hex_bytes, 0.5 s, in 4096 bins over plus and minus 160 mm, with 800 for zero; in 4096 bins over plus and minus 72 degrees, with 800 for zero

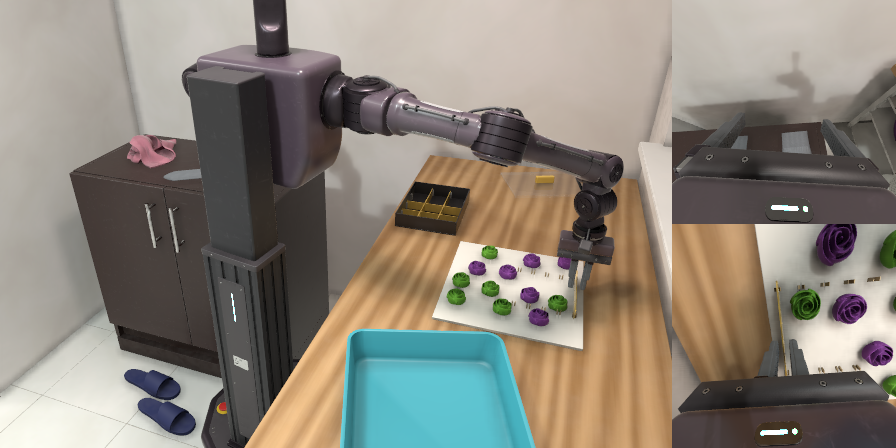R 545 757 1077, 0 100 0, -93 0 37, 15. L -175 576 1886, 22 66 72, 88 18 -44, 110. Base. Camera 809, -1 48 88, 100 2 0

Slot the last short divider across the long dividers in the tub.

8007FE8D6800800800DDA800800800800800800000800800800
